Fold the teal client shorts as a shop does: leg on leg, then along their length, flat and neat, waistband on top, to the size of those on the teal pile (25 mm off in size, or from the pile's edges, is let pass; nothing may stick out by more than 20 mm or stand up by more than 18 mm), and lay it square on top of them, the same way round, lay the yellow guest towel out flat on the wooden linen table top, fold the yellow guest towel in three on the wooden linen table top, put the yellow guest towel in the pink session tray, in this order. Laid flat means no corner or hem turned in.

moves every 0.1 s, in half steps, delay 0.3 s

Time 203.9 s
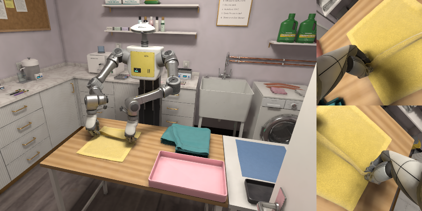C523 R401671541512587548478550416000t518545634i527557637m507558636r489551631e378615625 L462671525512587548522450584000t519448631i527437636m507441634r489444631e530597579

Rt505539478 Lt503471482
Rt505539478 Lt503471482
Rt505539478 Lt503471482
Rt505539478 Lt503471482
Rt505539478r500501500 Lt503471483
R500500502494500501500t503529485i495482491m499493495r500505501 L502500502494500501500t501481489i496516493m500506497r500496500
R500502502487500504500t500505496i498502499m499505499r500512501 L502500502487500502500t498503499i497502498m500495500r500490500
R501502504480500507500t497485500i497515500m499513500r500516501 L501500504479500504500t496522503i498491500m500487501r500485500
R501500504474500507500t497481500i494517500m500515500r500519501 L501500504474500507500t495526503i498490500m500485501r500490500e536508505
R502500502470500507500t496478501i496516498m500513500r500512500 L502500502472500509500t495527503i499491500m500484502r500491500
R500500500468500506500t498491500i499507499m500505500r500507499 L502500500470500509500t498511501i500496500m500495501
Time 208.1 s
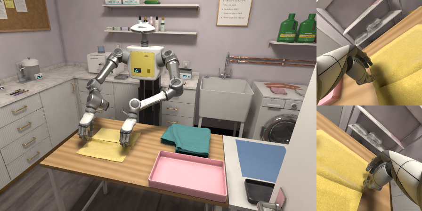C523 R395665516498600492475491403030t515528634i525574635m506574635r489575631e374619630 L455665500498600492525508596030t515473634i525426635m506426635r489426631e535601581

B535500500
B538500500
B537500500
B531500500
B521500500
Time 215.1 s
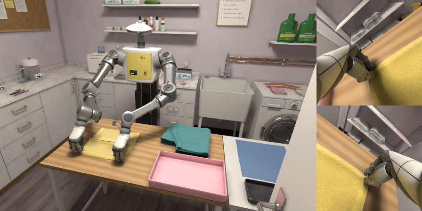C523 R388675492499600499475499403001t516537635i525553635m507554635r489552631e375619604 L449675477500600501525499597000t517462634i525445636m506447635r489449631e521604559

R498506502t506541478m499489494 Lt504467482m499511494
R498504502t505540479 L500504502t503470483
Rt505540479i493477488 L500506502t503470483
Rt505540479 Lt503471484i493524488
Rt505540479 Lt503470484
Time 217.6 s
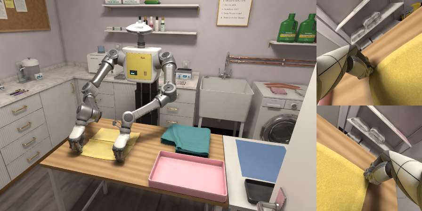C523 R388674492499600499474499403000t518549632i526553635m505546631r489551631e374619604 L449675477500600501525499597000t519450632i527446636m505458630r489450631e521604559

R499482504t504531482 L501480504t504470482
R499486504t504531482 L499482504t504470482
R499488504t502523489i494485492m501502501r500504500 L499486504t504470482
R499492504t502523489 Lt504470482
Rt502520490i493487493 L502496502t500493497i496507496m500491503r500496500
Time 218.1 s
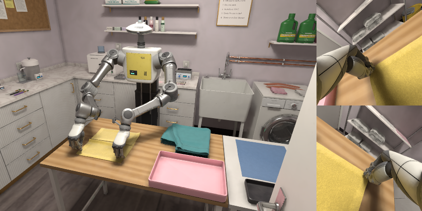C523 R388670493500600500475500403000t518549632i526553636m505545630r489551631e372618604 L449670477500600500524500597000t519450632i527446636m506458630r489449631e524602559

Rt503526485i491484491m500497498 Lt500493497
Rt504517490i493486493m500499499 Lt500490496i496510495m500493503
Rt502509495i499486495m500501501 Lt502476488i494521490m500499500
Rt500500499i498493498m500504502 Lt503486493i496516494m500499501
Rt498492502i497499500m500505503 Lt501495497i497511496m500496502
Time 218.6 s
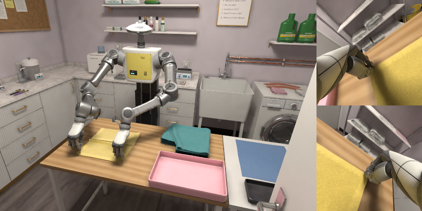C523 R388669493500600500475500403000t519552631i525558636m506548632r489555631e372617604 L449670477500600500524500597000t519449631i526443636m506454631r489446631e524602558

R501498504t499493501i498499500m500505503 L501498504t499505500i497506498m501494503
Rt499494501 Lt499508501i498503499m501493504
hold
Rm500505502
Lm500494503
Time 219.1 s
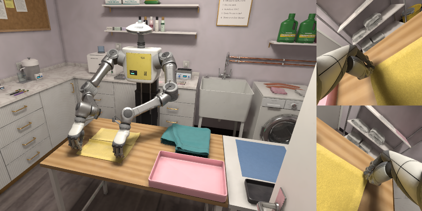C523 R388669493500600500475500403000t518548631i527557636m506549633r489555631e372618605 L449670477500600500524500597000t519451631i526443636m506453631r489445631e524602559

Rt499496501r500501500 Lt499505501i500501500m500493503r500499500
Rt498491501i502506501m500508502r500507501 L501498504t498511502i501494501m500488504r500493501
R503498505t497480502i501519502m500515501r500516501 L501498506t496523503i502482502m500477505r500484501
R503498507t496475501i501524501m500526500r500525500 L501498506t495528501i501476501m500476502r500475500
R502500509i500523500 L501500508i500479500m500477500
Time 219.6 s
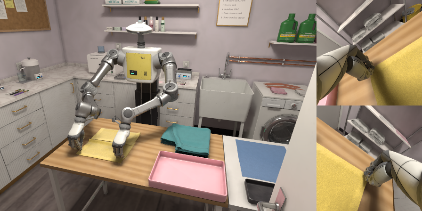C523 R388669493500600500475500403000t518544632i526556636m506554635r489555631e372618605 L449670477500600500524500597000t518453631i526443636m506450633r489445631e524602559

R502502511i498513498m501515500r500513499 L502500511t498511500i498488498r500487499
R504502511i498505498 L502500511
R504502511 L502500509t500500501
R504502509r500501500 L502500509r500499500
R502502509t500501501 L502500511498502500500
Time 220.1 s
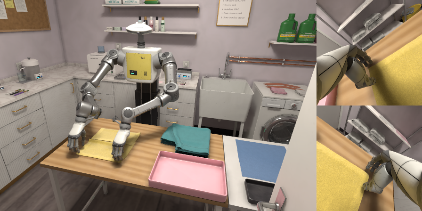C523 R389670494500600500475500403048t513518633i527583637m506582636r489582631e371618605 L450670479500600500524500597049t513483633i526417637m506418636r489418631e525602559

R502500511500500502500i499500500 L502500511t500499500
R502500511 L502502511i499501499
R504500509 L502502511
R504502509498500500500 L502502511500500502500
R504502511 L502500511
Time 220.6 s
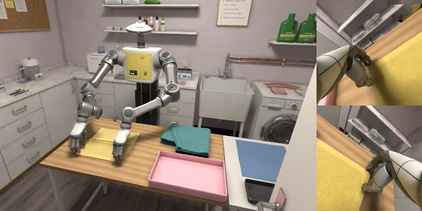C523 R389671496499600499475499403049t513518634i525583636m507583636r489583631e370620607 L450671481500600499525501597049t513482634i526416636m506417636r489417631e527603559

R502500511 L502500509
R502500509 L502500509498500500500
hold
R501500504
L501498504
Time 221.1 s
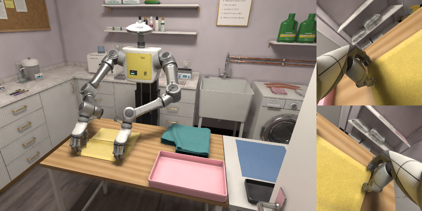C523 R390671498500600499475499403049t513518634i525583636m507583636r489583631e369622609 L450671482499600499525501597049t513482634i525417635m506417636r489417631e529604560

hold
hold
hold
R498500498 L498500498
R497502493498500500500 L497502495
R498504491 L497506495
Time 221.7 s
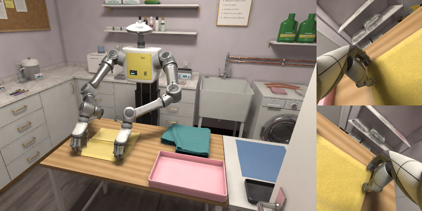C523 R390672499500600499475499403049t513518634i525583636m507583636r489583631e369622609 L451672483500600498525502597049t513482634i525417635m506417636r489417631e530605560

R499506494498500502500 L497508495
R500508498 L498510498
R500510500 L500508502
R500506502 L501504504
hold
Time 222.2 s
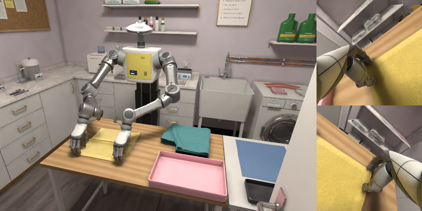C523 R390673496499600498475497403049t513518634i525583636m507583636r489583631e371622608 L450673481500600498525502597049t513482634i525417635m506417636r489417631e527605560

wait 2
L500500502
R499502504 L500502502
R500504502 L502504502
R500506502 L502506502t500499500m501500499
L502508502
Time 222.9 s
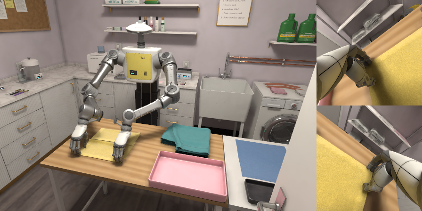C523 R390674496499600497475497403049t513518634i525583636m507583636r489583631e371622608 L450675482499600498525502597049t513482634i525417635m506417636r489417631e527606561

Lt500499501
hold
Li500500501
hold
Lm500500501
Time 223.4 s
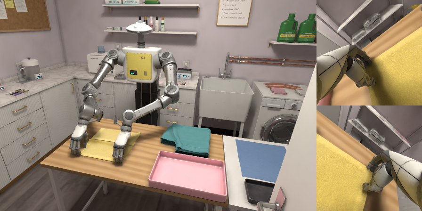C523 R390675496499600498475497403048t513519634i525583636m507583636r489583631e372622608 L450675482499600498525502597048t513482634i525417635m507417635r489417631e526607561

R500506502 L500506502
Rm500500499
R500504502
Ri500499500 L502506502m499500500
hold
Lt500499499i500500499
hold
Rt501503500i500496500m500497501r500497500 Lt501495500i500505500m500504500r500503500
Rt501505500i500495500m500496501r500495500 Li500504500m500505500r500505500
Ri500495500m500496500r500495500 Li500505500r500505500
Ri500495500m500494500r500495500 Lt501495500i500505500m501505500r500505500
R500506502t501504500i500494500m500495500r500495500 Lt501495500m501505500r500505500
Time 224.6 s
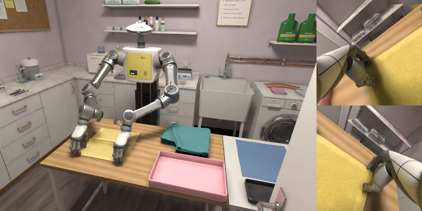C523 R390675496499600498475498403048t513518634i525582636m507583635r489583631e372622608 L450675482500600498525502597048t513482634i525418635m506418635r489417631e526607561

Rt501505500i500494500m500495500r500495500 Lt501494500i500505500m500505500r500505500
Ri500494500m500495500r500495500 Li500505500m500505500r500505500
R500504502t501505500i500494500m500495500r500495500 Lt501494500i500505500m500505500r500505500
Rt501506500i500494500m500495500r500495500 Lt501493500i500505500m500505500r500505500
Rt501506500i500494500m500495500r500495500 Li500505500m500505500r500505500
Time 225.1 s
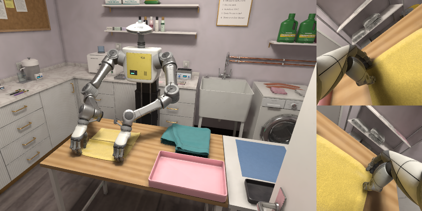C523 R390675496499600498475498403037t514521634i525574636m507575635r489574631e372622608 L450675482500600498525502597036t514478635i525425635m507426635r489426631e526607561

Rt501506500i500493500m500495500r500495500 Lt501492500i500506500m500505500r500505500
Rt501507500i500493500m500495500r500495500 Lt501492499i500506500m500505500r500505500
Rt501507500i500493500m500495500r500495500 Lt501492499i500506500m500505500r500505500
Rt501507500i500492499m500495500r500495500 L500506500t501492499i500506500m500505500r500505500
Rt501508500i500492499m500494500r500495500 Li500506500m500505500r500505500
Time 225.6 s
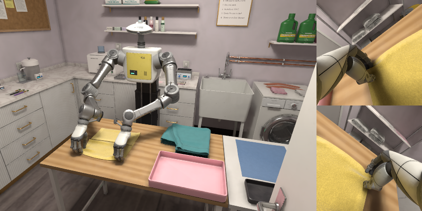C523 R390675496499600498475497403025t514525635i525565636m507567636r489567631e372622608 L450675482500600498525502597024t515473635i525432636m507433635r489433631e526607561

Rt501508500i500492499m500494500r500495500 Lt501494500i500507500m500506500r500505500
Rt501509500i500493499m500494500r500495500 Lt501493500i500507500m500506500r500505500
Rt501504499m500494500r500495500 Lt501493499i499508498m500506499r500505500
Rm500494500r500495500 Lt501497499i499508498m500507499r500505500
R500506502t502515496i498496498m499497498r500495500 Lm500507499r500505500
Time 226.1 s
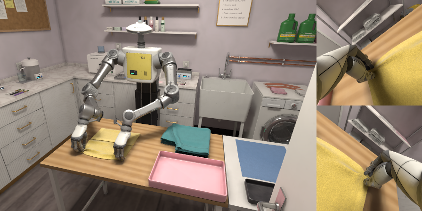C523 R390675496499600498475497403010t515532635i526556636m507559636r489559631e372622608 L450675481499600498525502597011t516467635i525440637m507440636r489441631e526607561

R500504502t504530490i496488495m499494496 L501506504t502481494i497510496m499505497
Rt506544482i494481491m499491494 Lt504465486i495517492m499508494
R500504502t506545478i493478489m499489493 Lt506455478i494523488m498511492
Rt505541479 Lt506458479i493523488
Rt504532482i494478489 Lt505459479i492521489m499512494
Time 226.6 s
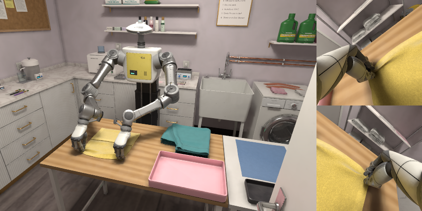C523 R390675496499600498475497403001t516537635i526554635m506555635r489551632e372622608 L450675481499600498525502597003t516465635i525446636m507444636r489449632e526607561

Rt504531482m501493496 L502506502t505460480
Rt504531482 Lt505460479i493523488
R500504502t504532482i493476488m500494497 Lt505460479i493524488
Rt504532482 Lt505460479m501511494
Rt504532482 Lt505460479
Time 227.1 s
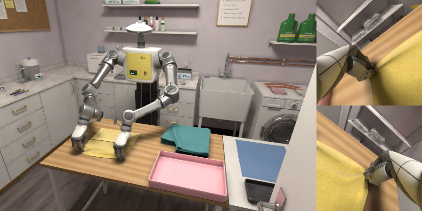C523 R390675496499600497475497403000t518548632i525554636m506549632r489551631e372622608 L449675482499600498525502597000t517460634i526445636m504446634r489449631e526607561

Rt504532482 Lt505460479
Rt504532482 Lt505460479
Rt504532482 Lt505460479
Rt504532482 Lt505460479
Rt504532482 Lt505460479
Rt504532482 Lt505460479
Rt504532482 Lt505460479
Rt504532482 Lt505460479
Rt504532482 Lt505460479
Rt504532482 Lt505460479
Rt504532482m501496499 Lt505460479
Rt504532482 Lt505460479
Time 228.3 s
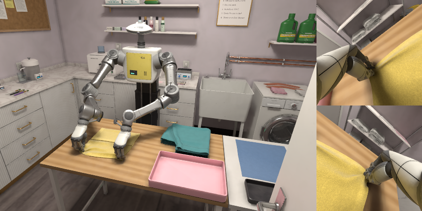C523 R390675496499600497475497403000t518549632i526554636m505546631r489551631e372623608 L449675482499600498525502597000t517460634i526445636m503447634r489450631e526607561

Rt504532481 Lt505460479
Rt504533481m499497498 Lt505460479
Rt504533481m499497498 Lt505460479
Rt504533481 Lt505460479
Rt504533481 Lt505460479
Rt504533481 Lt505460479
Rt504533481 Lt505460479
R502502502t504533481 L502502502t505460479
R502496502t504533481 L504496503498500500500t505460479
R502488502498500500500t504532481 L504488503t505460479
R501478504t504532481 L503478505498498502500t505460479
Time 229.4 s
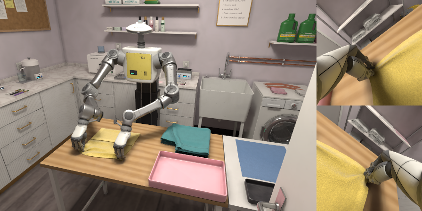C523 R390675496499600497475497403000t519549632i526554636m506544631r489551631e372623608 L449675482499600498525502597000t517460634i526445636m503447634r489450631e526607561

R501472508496500499500t504532481 L502470509496498501500t505461479
R502470509494500501500t504532481 L502470511494500501500t505461479m503510495
R504472511493500503500t504532481 L504470511494500501500t505461480
R504472513493500503500t504532481 L504472513493500503500t505461479
R502476513494500501500t500502500i497495498m500509505r500505500 L504476513493500503500t505461479i492526487m498512494
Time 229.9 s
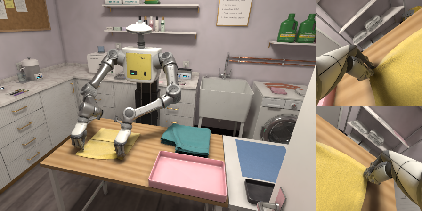C523 R390671497499600495475495403000t519550632i526554636m506543630r489551631e370623609 L450671482499600495525505597000t517459634i526444636m503447634r489450631e529606561

R502482513t500502500m500509505 L504482511t505461479
R502486509498500500500t500507497i497492496m500508503 L502488509498500500500t505461479
Rt501512495i497488495m500504502r500501500 Lt505461479
Rt503513494i497487494m500503501 Lt505461479
Rt502508496i497489496m500504502 L500498502t505461479
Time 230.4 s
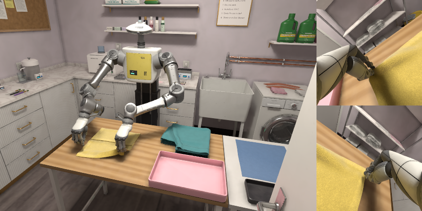C523 R390665499498600490475490404000t518549633i525557637m506546632r489555631e367624612 L451665484497599490524510596000t517459634i527444636m502447634r489451631e534606561

Rt500499499i499494498m500506503 Lt505461479
Rt499495501i499497499m500507504 Lt505461479
Lt505461479
Rt499493501i500501500m500510504r500504501 Lt505461479
R500500500t497481502i502514502m501518504r500510501 Lt505461479
R502500498t495469501i501523501m501528503r500522501 Lt505461479
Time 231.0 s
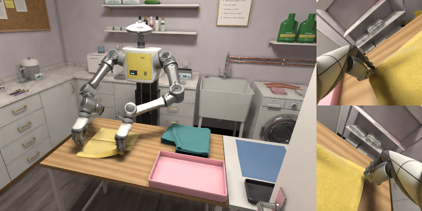C523 R390665499498599490475490404000t518548632i526557636m506548632r489555631e366624612 L451665485498599490525510596000t517459634i527444636m502447634r489451631e534605561

R503500496502498500500t495471500i500525500m500526500r500525500 Lt505461479
R505502495t497482499i499519498m500517499r500517499 Lt505461479
R505502493504498501500t499493500i498510499m500511500r500511499 Lt505461479
R505504493504498499500i499504499m500505500 Lt505461479
R505504493504498499500 Lt505461479
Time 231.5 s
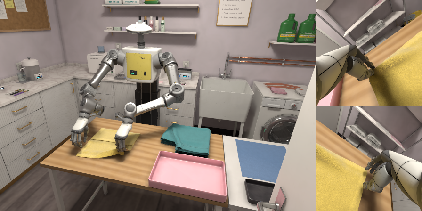C523 R391665498498600491476491403046t513518633i527581637m506579636r489579632e367624612 L451665485498599490525510596000t517459634i527444636m502447634r489451631e534605561

R503506494502498500500t500501500 Lt505461479
R503506494502496500500i499499500 Lt505461479
R503506494 Lt505461479
R505506495502498500500t500501501 Lt505461479
R505508497 Lt505461479
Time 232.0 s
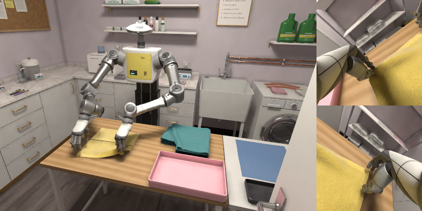C523 R392667496498600494478494403056t513515633i526587636m506586636r489586632e370621608 L451665485498599490525510596000t517459634i527444636m502447634r489451631e534605561

R503508496502500498500 Lt505461479
R503510496 Lt505461479
R503508496500498500500 Lt505461479
R502508498500498500500 Lt505461479
R500508500 Lt505461479
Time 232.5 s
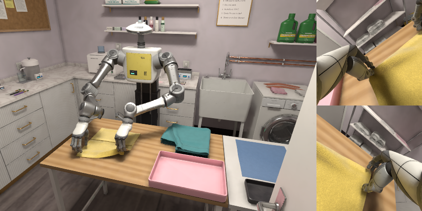C523 R393670494499600497479496402054t513515634i525586636m506586636r489586632e372621606 L451665485498599490525510596000t517459634i527444636m502447634r489451631e534605561

R500510502502500500500 Lt505461479
R499510504 Lt505461479
R502508502 Lt505461479
R502506502 Lt505461479
R500504502 Lt505461479
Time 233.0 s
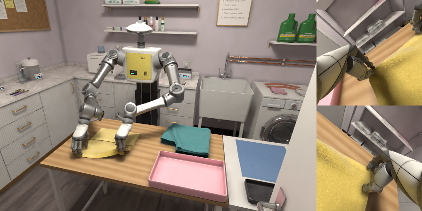C523 R393673494499600498480498402054t513516634i525586636m506586636r489586632e374621606 L451665485498599490525510596000t517459634i527444636m502447634r489451631e534605561

Lt505461479
R499500504 Lt505461479
Lt505461479
Lt505461479
Lt505461479
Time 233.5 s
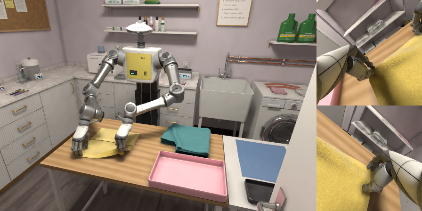C523 R393675494499600498480497402054t513516634i525586636m506586636r489586632e375621606 L451665485498599490525510596000t517459634i527444636m502447634r489451631e534605561

Lt505461479
R500500502t500500499 Lt505461479
R500502502 Lt505461479
R500502502 Lt505461479
R500504502 Lt505461479
Ri500500499 Lt505461479
Rm501501500 Lt505461479
R499504504 Lt505461479
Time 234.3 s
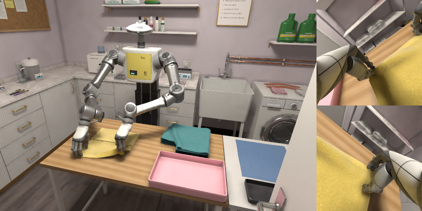C523 R393675494499600498480497402054t513515633i525586636m506586635r489586632e375621606 L451665485498599490525510596000t517459634i527444636m502447634r489451631e534605561

Lt505461479
R500506502t500500501 Lt505461479
Lt505461479
Lt505461479
R499506504 Lt505461479
Ri500500501 Lt505461479
Rt500501500m499501500 Lt505461479
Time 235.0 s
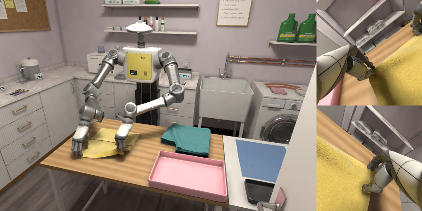C523 R393675493499600498480498402055t513515634i525586635m507586635r489586632e375621606 L451665485498599490525510596000t517459634i527444636m502447634r489451631e534605561

Lt505461479
Lt505461479
Lt505461479
Rt501503500i500496500m500497500r500497500 Lt505461479
Rt501505500i500495500m500495500r500495500 Lt505461479
Ri500495500r500495500 Lt505461479
Ri500494499m500495500r500495500 Lt505461479
Ri500494499m500496500r500494500 Lt505461479
Rt501505500i500494500m500496500r500494500 Lt505461479
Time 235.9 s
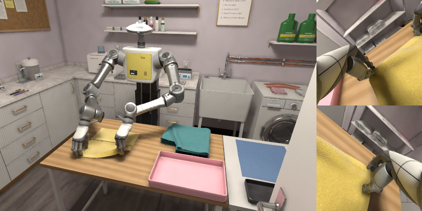C523 R393675494499600498480498402050t513516634i525583636m506583635r489582632e375621606 L451665485498599490525510596000t517459634i527444636m502447634r489451631e534605561

R500504502m500496500r500494500 Lt505461479
Rt501505500i500496500m500496500r500494500 Lt505461479
R500506502t501506500i500494500m500496500r500494500 Lt505461479
Rt501506500m500496500r500494500 Lt505461479
R501506504i500495500m500496500r500494500 Lt505461479
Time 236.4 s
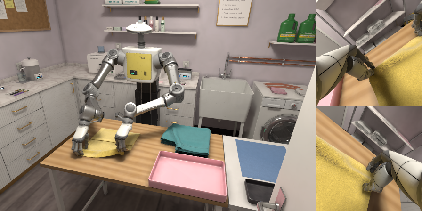C523 R393675493499600498480498402042t513518634i525576636m506577635r489573632e375621605 L451665485498599490525510596000t517459634i527444636m502447634r489451631e534605561

Rt501507500i500494500m500496501r500494500 Lt505461479
Rt501507500i500494500m500496501r500494500 Lt505461479
Rt501507500i500494500m500495500r500494500 Lt505461479
R500506502t501508500i500494500m500494500r500494500 Lt505461479
Rt501508500i500494500m500494500r500494500 Lt505461479
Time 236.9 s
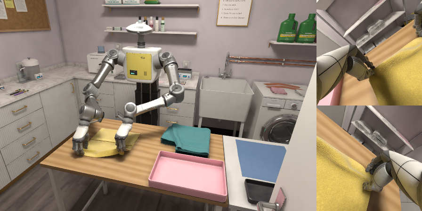C523 R393675494499600498480498402031t514521635i525568636m506570636r489564632e375621606 L451665485498599490525510596000t517459634i527444636m502447634r489451631e534605561

Rt501509500i500493500m500495500r500494499 Lt505461479
Rt502509499i500493499m500494499r500494499 Lt505461479
Rt501505499i500492499m500494500r500495500 Lt505461479
R499506504i500492499m500495500 Lt505461479
Rm500495500 Lt505461479
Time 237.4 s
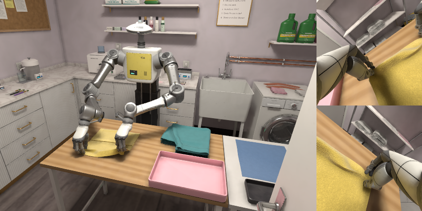C523 R393675494499600498480498402017t515527635i525560636m506562635r489554631e375621606 L451665485498599490525510596000t517459634i527444636m502447634r489451631e534605561

Ri499495498m500494499 Lt505461479
Rm500493499 Lt505461479
Rm500493499 Lt505461479
Rt501511498i500499500m500497498 Lt505461479
Rt503527492i498491496m500493495 Lt505461479
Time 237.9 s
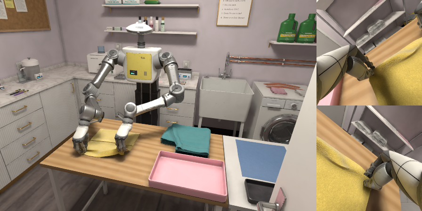C523 R393675494499600498480498402009t515528635i524549634m506557636r489551632e375621606 L451665485498599490525510596000t517459634i527444636m502447634r489451631e534605561

Rt505541484i495484491m499489493 Lt505461479
Rt506544480i493481489m499488493 Lt505461479
Rt505541482i492484491 Lt505461479
R500506502t505541481i493482490m499489494 Lt505461479
Rt505541481m497488495 Lt505461479
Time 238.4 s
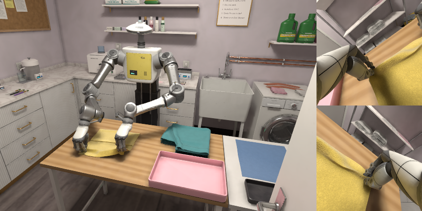C523 R393675494499600498480498402001t516533634i525549634m507554634r489551632e375621606 L451665485498599490525510596000t517459634i527444636m502447634r489451631e534605561

Rt505541481 Lt505461479
Rt505541480m497487494 Lt505461479
Rt505541481 Lt505461479
Rt505541480 Lt505461479
Rt505541480 Lt505461479
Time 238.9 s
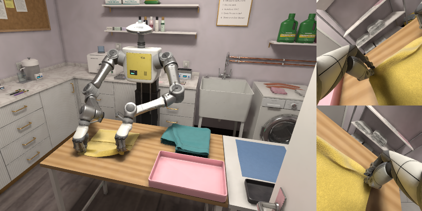C523 R393675494499600498480498402000t516535634i525550634m503552635r489551631e375621606 L451665485498599490525510596000t517459634i527444636m502447634r489451631e534605561

Rt505541480i493480489 Lt505461479
Rt505541480 Lt505461479
Rt505541480 Lt505461479
Rt505541480 Lt505461479
Rt505541480 Lt505461479
Rt505541480 Lt505461479
Rt505541480 Lt505461479
Rt505541480 Lt505461479
Rt505541480 Lt505461479
Rt505541480 Lt505461479
Rt505541480 Lt505461479
Rt505541480 Lt505461479
Rt505541480 Lt505461479
Rt505541480 Lt505461479
Rt505541480 Lt505461479
Rt505541480 Lt505461479
Rt505541480 Lt505461479
Rt505541480 Lt505461479
Rt505541480 Lt505461479
R502504502t505541480 Lt505461479
R502500502498500500500t505541480 L500496502t505461479
R501494504t505541480 L501492504500498500500t505461479
R499486506496500499500t505541480 L501488504502498500500t505461479
R501478508494498499500t505541480 L503486507502498500500t505461479
R502472511494498501500t505541480 L502482511504496499500t505461479
R501468514496500501500t505541481 L504480513t505461479
R501464516496500499500t505541481 L506476513t505461479e505484495
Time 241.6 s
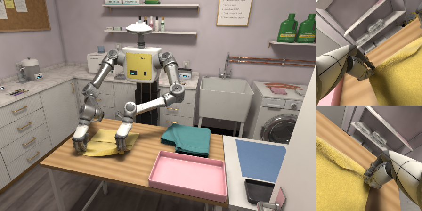C523 R393673494499600495480495402000t516535634i525550634m503552635r489551631e373622607 L451663485498600491523509597000t517459634i527444636m502447634r489451631e535605561

R503462519t505541480 L507476516500498500500t505461479e509486496
R506460523498500500500t505541480 L506474521t505461479
R505460527498500502500t505541480 L505474525498500500500t505461479
R504464531t505541480 L507474526t505461479
R506466534498500500500t505541480 L509476530498500502500t505461479
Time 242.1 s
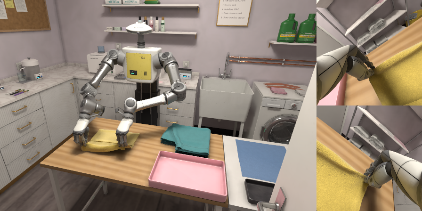C523 R394664498499600492480492402000t516535634i525550634m503552635r489551631e368623611 L452658489498600492521508597000t517459634i527444636m502447634r489451631e538602560

R508468536498500500500t505541480 L510476534498500502500t505461479
R509474538t505541480 L512476537t505461479
R509478540t505541480 L511478539t505461479
R508482542500500500500t505541480e483504517 L513484541500500500500t505461479
R510486543t505541480 L512488543t505461479e522496504
